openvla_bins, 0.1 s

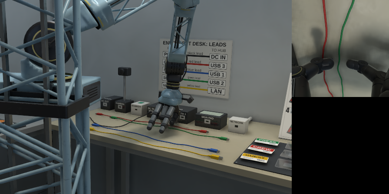R 105 132 1443, -8 98 19, -53 12 -84, 27, tips 0 -27 158, 30 124 157, 0 24 161, -30 124 157. Camera 419, 2 -98 -19

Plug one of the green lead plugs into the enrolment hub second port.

128 131 128 128 128 128 46 128 128 128 128 128 128 128 128 128 128 128 128
